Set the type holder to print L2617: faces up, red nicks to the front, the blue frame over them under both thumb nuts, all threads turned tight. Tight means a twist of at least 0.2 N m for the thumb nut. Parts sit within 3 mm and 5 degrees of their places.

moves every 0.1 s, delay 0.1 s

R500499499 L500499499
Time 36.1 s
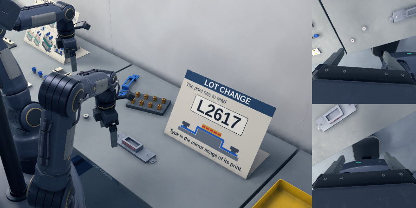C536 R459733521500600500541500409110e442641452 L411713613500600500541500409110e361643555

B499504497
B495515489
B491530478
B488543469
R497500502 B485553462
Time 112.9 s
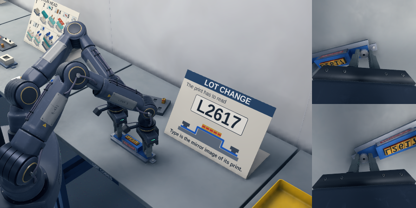C536 R492782550500600500456500590024e430678533 L460782581500600500455500589024e415690636

R500500500501499500508 L499500500500500500508
hold
hold
hold
hold
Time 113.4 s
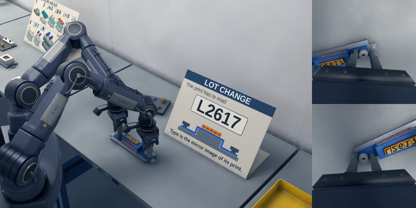C536 R492782550500600500456500590032e430678533 L460782581500600500455500590032e415690636

R499499499500498500500 L499499499500498500500
R499499499500492500500 L499499499500492500500
R498498499500483500500 L499499499500483500500
R499498498500468500500 L499498498501468500500e502495496
R499499499500454500500 L499499498501454500500
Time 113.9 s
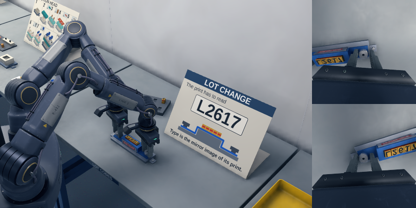C536 R492782550500600500441500581032e431677532 L460782581500600500441500581032e415689636

R500499499500447500500 L500499499500447500500
R499500499500446500500 L500499499500446500500e501490493
R499499499501446500500 L499499499500446500500
R499499499501446500500 L499500499500445500500
R500499499500445500500 L499499499500445500500e501490492
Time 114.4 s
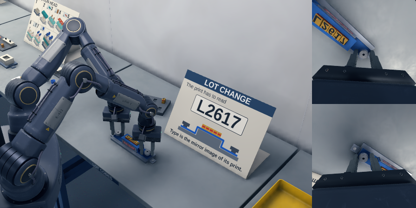C536 R492782550500600500400500499032e436674525 L460782581500600500400500499032e415684632

R499500499500446500500 L499499499500446500500
R499499499500445500500 L499499499500445500500e501491492
R499499499500447500500 L500499499501446500500
R499499499500446500500 L500499499501446500500
R500499499501447500500 L499499499500447500500e501491491
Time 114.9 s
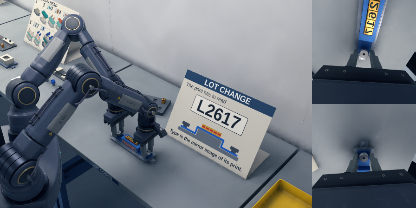C536 R492782550500600500445500417032e442672517 L460782581500600500445500417032e416678627

R499500499501447500500 L499499499500446499500
R499500499500447500500 L499499499500446499500
R499499499500446500500 L500499499500446500500e501491490
R500499499500446500500 L499499499500446500500
R499499499500445500500 L499500499500445500500
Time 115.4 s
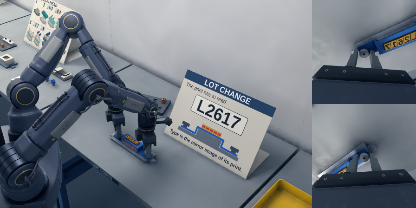C536 R492782550500600500537500407032e448673508 L460782581500600500537500407032e416672622

R499499499500445500500 L499499499500446500500e501491489
R499500499500446500500 L499499500500446500500
R499500500500446500500 L499499500500445500500
R499500499500447500500 L500499499500446499500e501492487
R499499499500447500500 L500499499500447499500
